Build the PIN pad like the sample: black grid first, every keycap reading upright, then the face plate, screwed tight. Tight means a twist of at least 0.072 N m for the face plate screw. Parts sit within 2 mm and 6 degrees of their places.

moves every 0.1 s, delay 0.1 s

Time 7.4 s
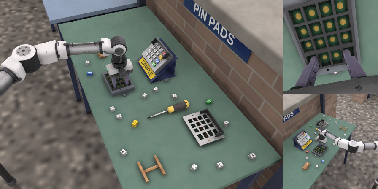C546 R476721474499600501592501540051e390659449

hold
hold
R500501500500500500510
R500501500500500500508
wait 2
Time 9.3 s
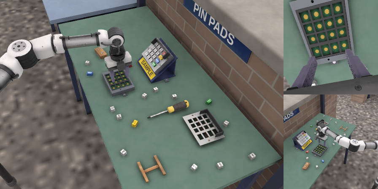C546 R476710474501600501592499540059e388654448

B510497509
B524492523
B540488539
B551485550
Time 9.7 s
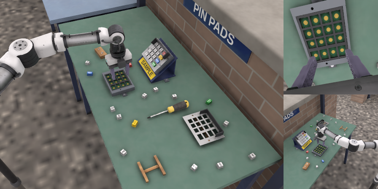C546 R477710479501600501590499544059e390654450

B557484554
B555484553
B547486545
B533490533
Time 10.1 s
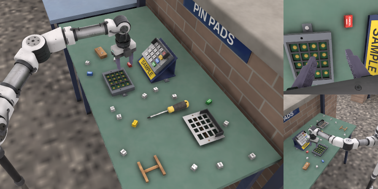C546 R481711499500600501583499556059e399654457

R499499500 B517495517
hold
hold
hold
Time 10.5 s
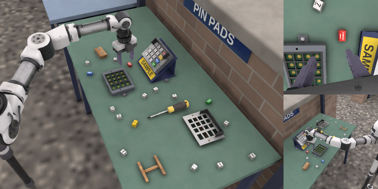C546 R481711505500600501580499560059e402654461

hold
hold
hold
R506501489500505500465
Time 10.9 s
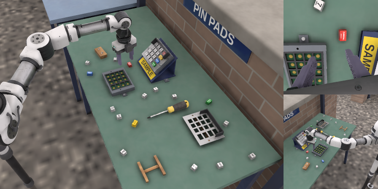C546 R481711505500600501580499560059e402654461

R513503476500511500500
R519504463500525501500
R522504457500536501500e506500499
R524505453500543501500e508500498
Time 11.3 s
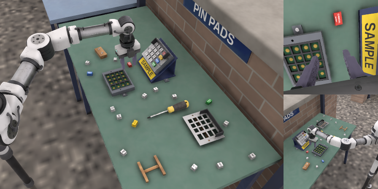C546 R487711495500600501592499540042e402654461

R524505453500545500500e510500498
R524505453500545500500e513503498
R525505454500545500500e516504497
R524507454500543501500e519506496
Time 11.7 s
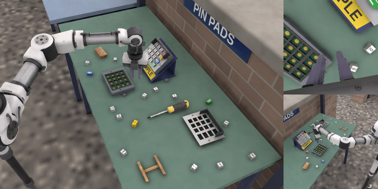C546 R496713477500600501598500480024e406655460

R523509456500539501500e521505495
R518512466500527500500
R511515479500514500500
R504511491
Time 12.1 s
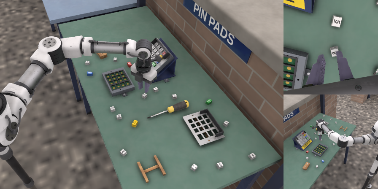C546 R504717461500600501578500438024e413657458

hold
R500500500
hold
hold
R500503501
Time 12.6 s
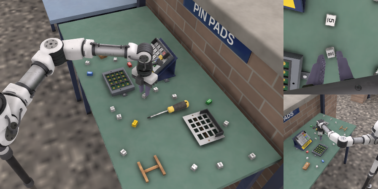C546 R505719460500600500577500436024e414658458

R500507501499501500500
R500511501
R500512500
hold
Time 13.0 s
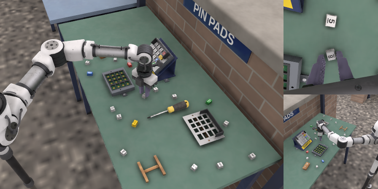C546 R505722460500600499577500436024e414660458

R500503500
hold
hold
R500500500501500500486
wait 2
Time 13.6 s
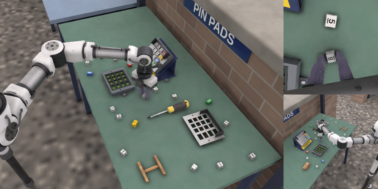C546 R505724460500600500577500436024e414661458

hold
hold
hold
R500496500
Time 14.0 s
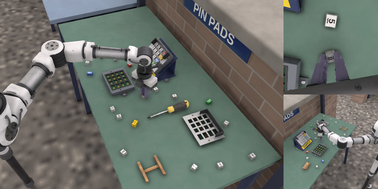C546 R505724460500600500577500436015e414661458

R500488500500502500495
R495480504500511500504
R486476509500526500500e486488503
R478478515500538500500e478489505
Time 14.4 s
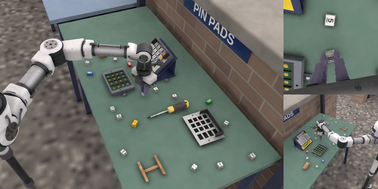C546 R504718461500600500570500429015e414659458

R474483518500545500500e475491505
R472491519501547500500e473499506
R471496520501548500500e474503506
R471498520501548500500e473503505
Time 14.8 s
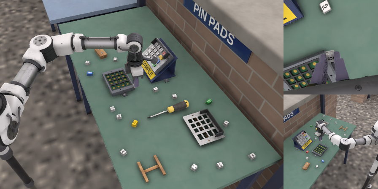C546 R494712468501600500516500401015e404656460

R470500521501548501500e475504504
R471500520501548500500e474503503
R471499520501548500500e473502502
R470500521501548500500e473502501
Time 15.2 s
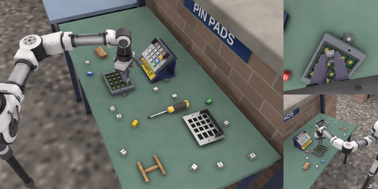C546 R482712476500600500452500412015e394658462

R470500521501548501500e476505501
R472504520501540501500e477505500
R477508516500526500500e482504500
R484509511500512500500e487506500
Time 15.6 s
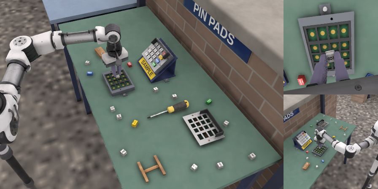C546 R470713484500600500411500454015e383659463

R493505505500504500500e494504500
R498502501e499500500
hold
R500499500500500500500
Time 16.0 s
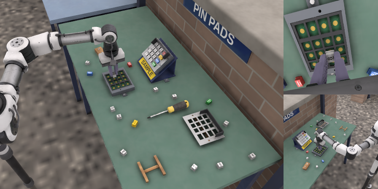C546 R467715486500600500408500460015e380661463

R500501500
R500505501
R500511501
R500513501500499500500
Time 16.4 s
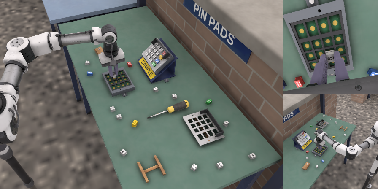C546 R467716486500600500408500460015e380661463

R500511500
R500506500
R500503500
hold
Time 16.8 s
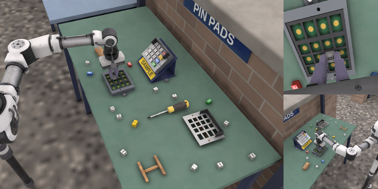C546 R467720486500600500409500459015e380663463

hold
R500501500500500500511
hold
hold
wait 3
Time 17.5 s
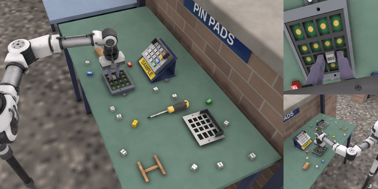C546 R467720486500600500409500459026e380663463

R500496500
R500490500
R501487492500501500500
R504489478500503500500
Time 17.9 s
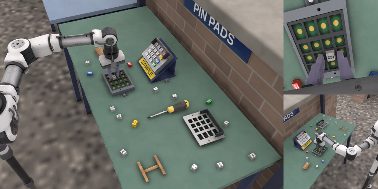C546 R467717486500600500409500459026e380663463

R507493460500508500500e498493499
R509497445500514500500e502495500
R509499436500520501500e505496500
R510500433500524500500e509500501
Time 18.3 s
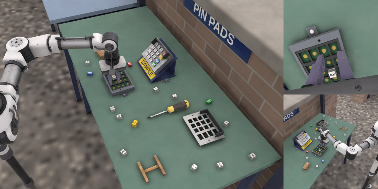C546 R470715469500600501404500472026e380660462

R510502433499525500500e513502501
R511500433499526500500e521500500
R511501433499526501500e526500500
R511500434500526500500e530499499
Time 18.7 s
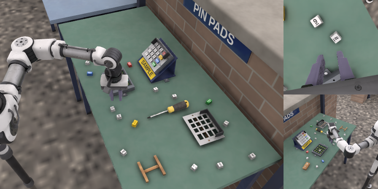C546 R474715443500600500400500507026e385660463

R511500434500525500500e535499498
R510502433499525500500e539501496
R511501433499525500500e543501494
R510500434499526500500e547498490
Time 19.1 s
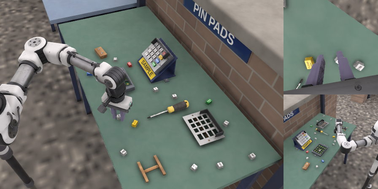C546 R479715416500600500409500541026e398660462

R510501435500524500500
R510503438500519500500
R508508449500513500500
R505512466e529504488
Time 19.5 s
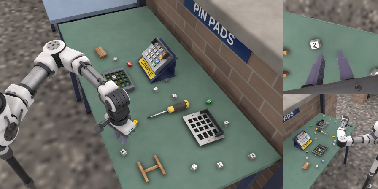C546 R483716391500600501425500566026e418660457

R503511482499502500500e514503494
R502506493
hold
R500500501
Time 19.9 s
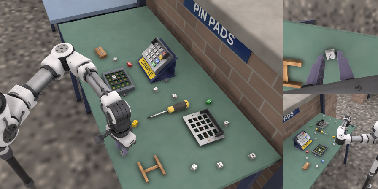C546 R484719384500600500427500569026e426661454

hold
hold
hold
R501503500
R503506501500499500500
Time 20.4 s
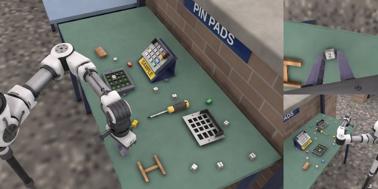C546 R484719384500600500427500569026e426661454

R502509501
R501510500
R500507500
hold
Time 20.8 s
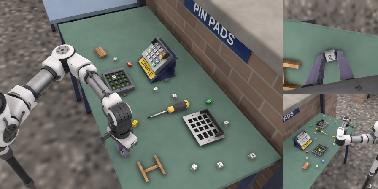C546 R485723384500600500427500568026e426663454

hold
R500500500
hold
R500500500500500500486
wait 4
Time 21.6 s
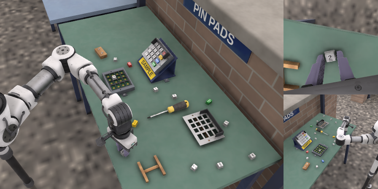C546 R485723384500600500427500568022e426663454

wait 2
R500500500500500500494
R500496500
R500488501500499500500
R499479511500493500500
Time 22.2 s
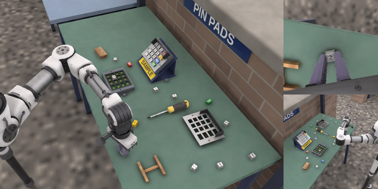C546 R485722384500600500427500568017e426663454

R498473528500484500500e478484508
R497476544500473500500e468485511
R497484553500462501500e462490513
R497494557500456501500e461495512
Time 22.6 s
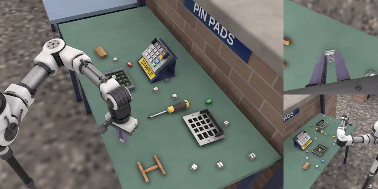C546 R484713397501600500411500546017e418658457

R497498558500453500500e463496509
R497499558500453500500e466497507
R497499557500453500500e469495505
R497500558500453500500
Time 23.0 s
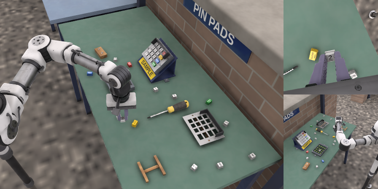C546 R483712420500600499401500483017e403657461

R497500558501453500500
R497500557500453500500e482497501
R497499557500453500500e486494500
R497499558500452500500e488495500
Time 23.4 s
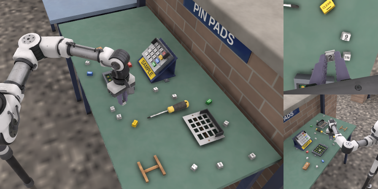C546 R481712443500600500432500427017e393656462

R497499558500453500500e491497500
R497500558500453500500e495498500
R497499557500453500500e499499500
R497499559501456500500e502500500
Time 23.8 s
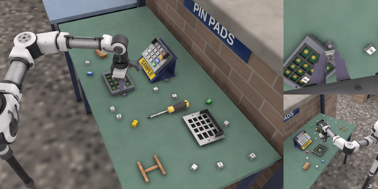C546 R480712466500600499491499400017e389654462

R497500561501461500500e507501500
R497504554501472500500e508502500
R498508538500485500500e507504500
R499509521501495500500
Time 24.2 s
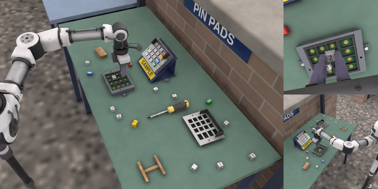C546 R479713488500600500538500408017e391655462

R500505508
hold
hold
hold
R500506500
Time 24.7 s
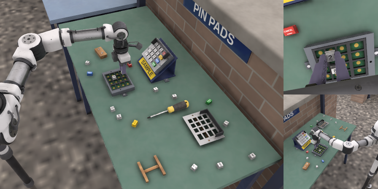C546 R478714491500600501540501408017e393656462

R500511499
R499514499
R500512499
R500507500
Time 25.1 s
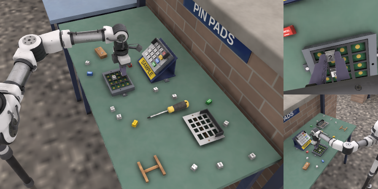C546 R478718491500600501540501408017e392658462

R500503500
hold
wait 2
R500500500500500500517
hold
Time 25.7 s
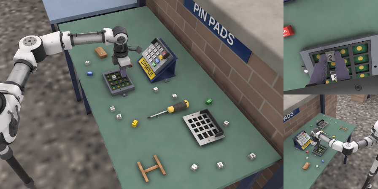C546 R478720491500600501540501408017e392659462

hold
hold
hold
hold
R500496500
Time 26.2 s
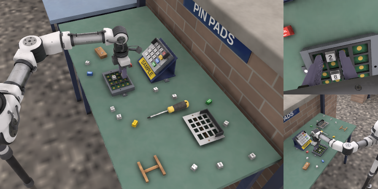C546 R478720491500600501540501408034e392659462

R500490500
R503486510
R508488526
R512493541500499500500e530499496
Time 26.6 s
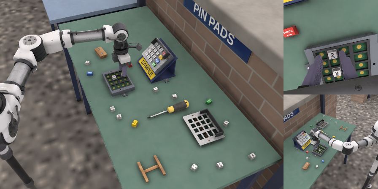C546 R479716493500600501540501408034e393658462

R515499551e542502493
R515503552501499499500
R511510539
R506514524
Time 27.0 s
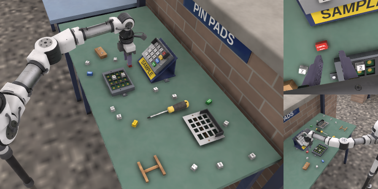C546 R484716512500600500541500409034e408659460

R502510511
hold
hold
R500505500500498500500
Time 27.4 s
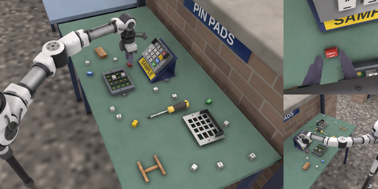C546 R485719516500600500541500409034e415661458

R501510499
R501513499
R500512499
R499508500
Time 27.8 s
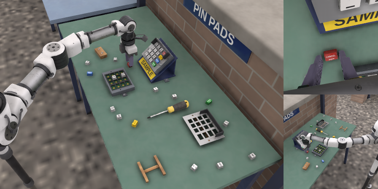C546 R485723516500600500543500410034e415663458

R500503500
hold
hold
R500500500500499500486
hold
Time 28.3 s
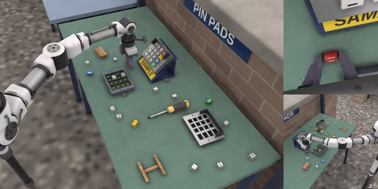C546 R485724515500600500543500410034e415664458

R500500500500500500500
hold
hold
hold
R500496500500500500494
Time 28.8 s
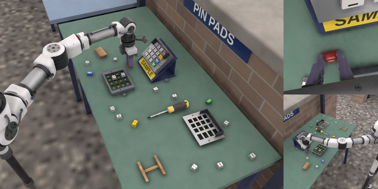C546 R485724515500600500543500410025e415664458

R500489499
R500480490
R499472476500501500500e479481505
R498474459e468480507
